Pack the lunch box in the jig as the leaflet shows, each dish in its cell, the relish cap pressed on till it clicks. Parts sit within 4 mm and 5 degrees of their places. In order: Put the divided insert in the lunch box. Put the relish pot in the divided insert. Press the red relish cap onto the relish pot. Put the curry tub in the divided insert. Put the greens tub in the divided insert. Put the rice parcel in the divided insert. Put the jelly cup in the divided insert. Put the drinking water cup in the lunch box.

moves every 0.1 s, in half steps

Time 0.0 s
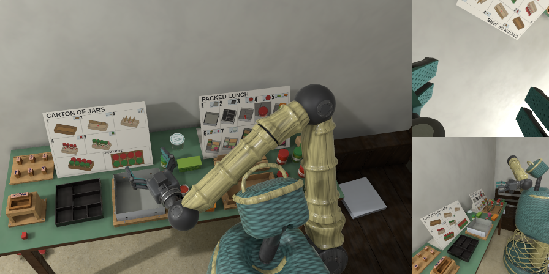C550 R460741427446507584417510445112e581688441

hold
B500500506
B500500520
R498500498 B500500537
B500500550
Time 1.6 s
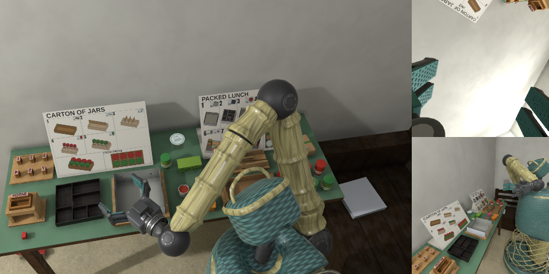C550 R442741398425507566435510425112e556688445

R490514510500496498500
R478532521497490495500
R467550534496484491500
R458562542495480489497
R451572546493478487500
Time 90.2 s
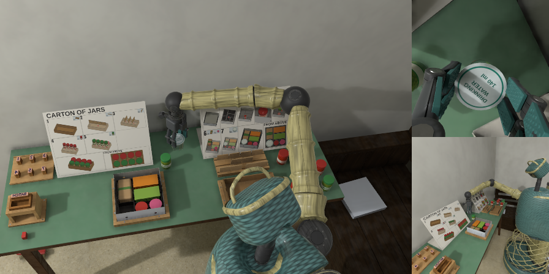C550 R477836531500600500562500578064e594758514

R497450497498490502500
R493424487497484503500e505478493
R484414475496478501500e496476491
R468424448496474501500e479476490
R454444422496474501500e465478489
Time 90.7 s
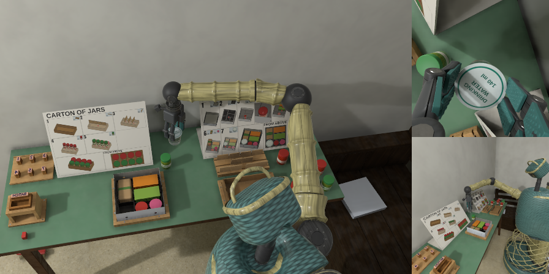C550 R473818525499600497548503588064e593752512

R446470406496476501500e455484492
R443490402496478501500e447490493
R443498402494478501500e445494492
R443498400494478501500e441496491
R443498400497478503500e438498489
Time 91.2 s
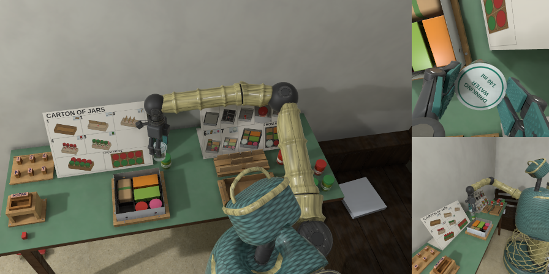C550 R458814498499600493528507596064e578748509

R441498401497478503500e436498488
R443500400494478501500e431498485
R443498400494480501500e429500483
R443498400496480501500e426502480
R443498400496478501500e425502476
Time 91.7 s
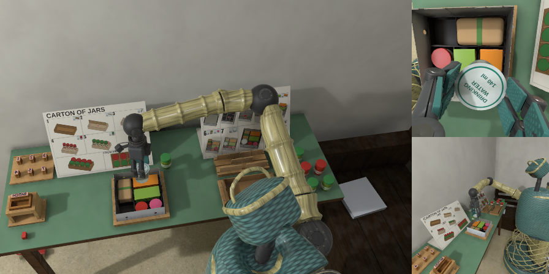C550 R442814470500599489507510599064e558748505

R443500402497478503500e424504474
R446508404495478503500e424510474
R456530422494478501500e434524482
R467552444496478501500e449536491
R481554469496482501500e469536499
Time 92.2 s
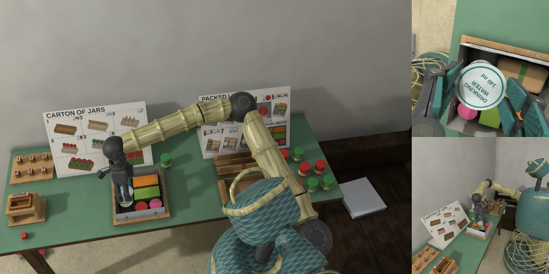C550 R429820447502599486486514598064e539752499

R493542487496490501500e487528505
R502522498498496500500
R502506500
hold
R500498500
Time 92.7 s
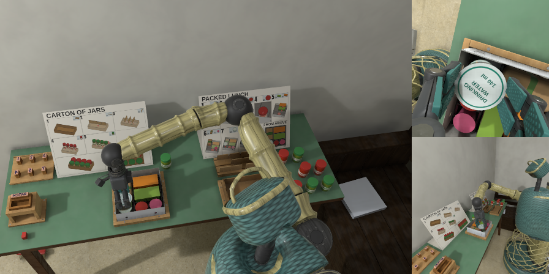C550 R428826445503599485481516597064e537756499

R500502502
R501514504
R501526504502500498500
R500530502e495516503
R500528500
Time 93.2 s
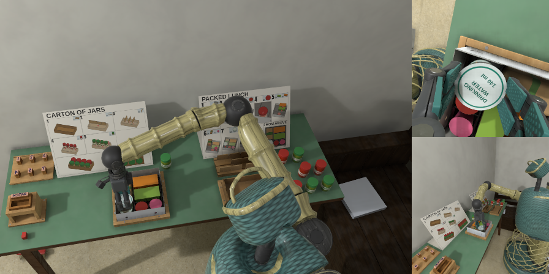C550 R428831446504599485481515597064e536758500

R500522502
R500514500
R500508498
hold
hold
hold
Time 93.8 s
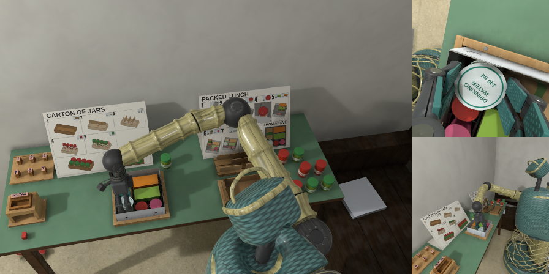C550 R428835446504599485481515597064e536760500

R500500502500500500510
R500500502500500500505
R500500500
hold
R500498498
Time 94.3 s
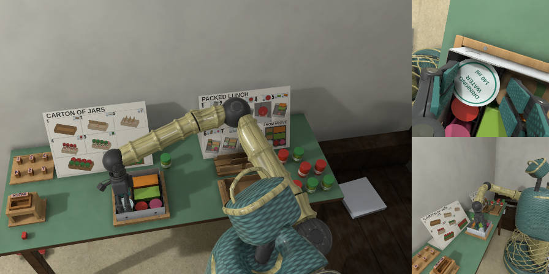C550 R428835446504599485481515597069e536760500

R500496500
R500496500500500500489
hold
R500498500
hold
R502498498
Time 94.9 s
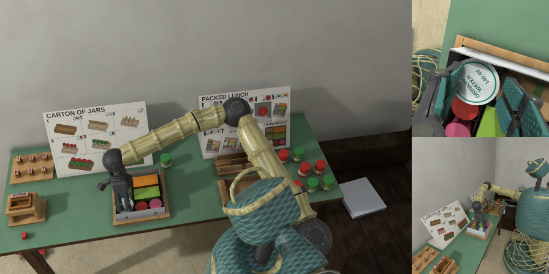C550 R428834446504599485481515597058e536759500

R502500491
R502500491
hold
R500494500
R500484500e504498501
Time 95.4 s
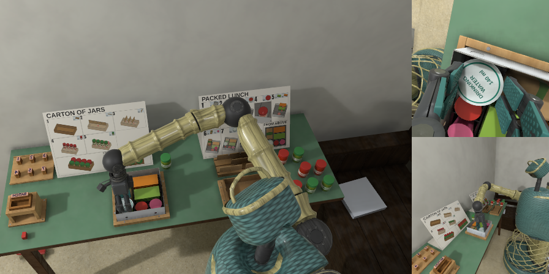C550 R428834445504599485481515597058e536759500

R498476502e506494501
R499470504e506488499
R499472504e503488497
hold
hold
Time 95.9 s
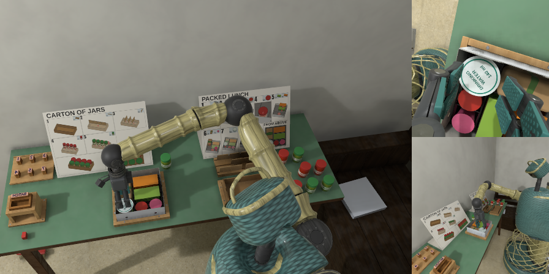C550 R428828446504599485481515597058e537757499

hold
R501478496501500506500
R501456487505500513513
R504442472514502528500e536450496
R506444456521504540524e550438495
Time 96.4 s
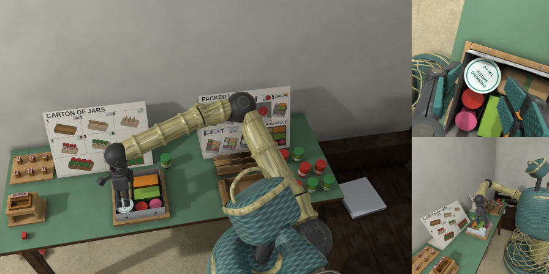C550 R428820443493599490480508598070e541750499

R509446447524504550500e555426488
R509450447524504552513e551424480
R506452445524502552500e543424474
R506452445524502552514e534428468
R508452445524502552500e523434464
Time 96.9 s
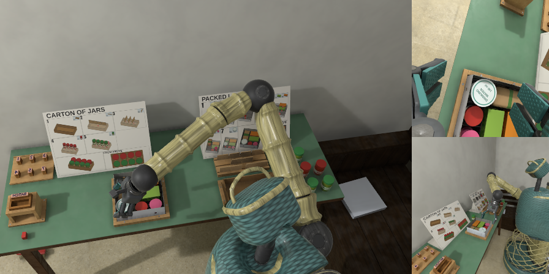C550 R430806428447584513487477596103e553729492

R511454446522502551509e509450467
R508462453518502543500e496468474
R504470464514502534500e490484482
R500484482508500519500
R501496496504500507500
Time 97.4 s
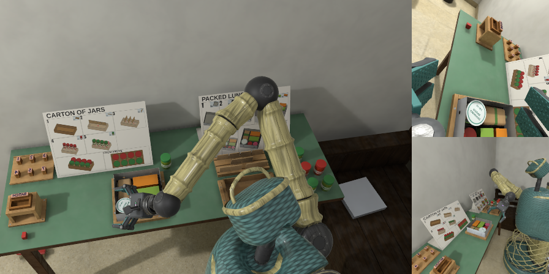C550 R432797417422558525500460592112e553721486

R500500502
hold
hold
hold
hold
